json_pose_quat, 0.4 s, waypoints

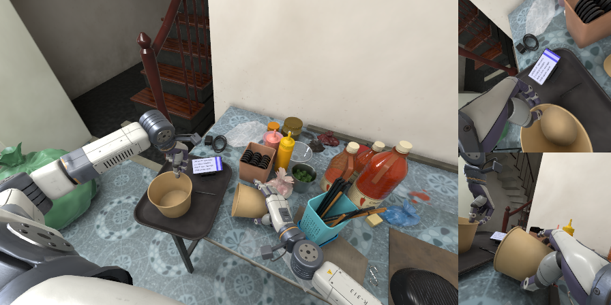R 489 125 69, 29 69 -66, 73 29 62, 96, tips 13 -5 124, 22 117 118, 0 95 128, -21 88 124, -32 100 105. L 468 398 99, -34 -9 -94, -90 -25 35, 12, tips 14 -31 124, 22 -57 125, 6 -59 124, -10 -43 56, -22 -42 51. Camera 122 36 688, 62 31 -72, 45 -89 0
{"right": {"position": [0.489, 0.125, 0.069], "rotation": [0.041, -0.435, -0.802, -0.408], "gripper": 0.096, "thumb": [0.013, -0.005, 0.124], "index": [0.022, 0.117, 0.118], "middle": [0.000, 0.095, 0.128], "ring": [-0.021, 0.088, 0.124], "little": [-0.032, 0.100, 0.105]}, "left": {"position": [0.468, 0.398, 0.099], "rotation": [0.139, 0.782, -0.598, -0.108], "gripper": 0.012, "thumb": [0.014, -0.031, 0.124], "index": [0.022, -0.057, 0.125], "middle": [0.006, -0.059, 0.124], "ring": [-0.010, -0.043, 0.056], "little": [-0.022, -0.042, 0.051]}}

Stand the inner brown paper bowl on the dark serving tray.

{"right": {"position": [0.489, 0.125, 0.067], "gripper": 0.082, "thumb": [0.010, 0.010, 0.125], "index": [0.023, 0.118, 0.119], "middle": [0.001, 0.088, 0.128], "ring": [-0.021, 0.078, 0.124], "little": [-0.028, 0.101, 0.104]}, "left": {"gripper": 0.040, "thumb": [0.015, -0.018, 0.123], "index": [0.023, -0.074, 0.126], "middle": [0.006, -0.074, 0.125], "ring": [-0.010, -0.040, 0.065], "little": [-0.021, -0.040, 0.058]}}
